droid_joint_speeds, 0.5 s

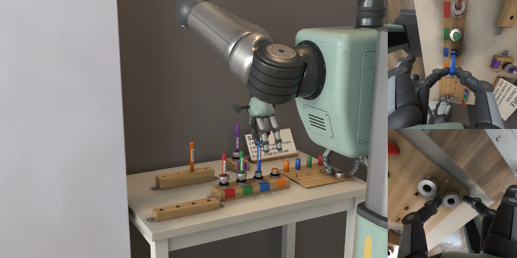R joints 98 49 -123 115 -65 -6 -72, 437 -271 27, -3 -3 -100, -70 -71 4, 42, tips 0 -31 145, 23 101 130, 0 29 147, -23 102 129. L joints 113 12 -116 103 -65 20 -1, 477 25 162, -4 0 -100, 100 -1 -4, 7, tips 0 13 144, 23 -77 145, 0 -11 146, -23 -78 145. Torso joints 699. Base. Camera -890 857 647, 88 -39 -27, -41 -91 -2

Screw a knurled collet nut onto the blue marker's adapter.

[0.00, 0.00, 0.00, -0.01, 0.01, 0.00, 0.00, 0.66, 0.000, 0.000, 0.000, 0.000, 0.000, 0.000, 0.000, 0.000, 0.000, 0.000, 0.000, 0.000, -0.09, -0.02, -0.04, -0.03, 0.04, -0.09, -0.01, 1.00, 0.000, 0.000, 0.000, 0.000, 0.000, 0.000, 0.000, 0.000, 0.000, 0.000, 0.000, 0.000, 0.000, 0.000, 0.000, 0.000]
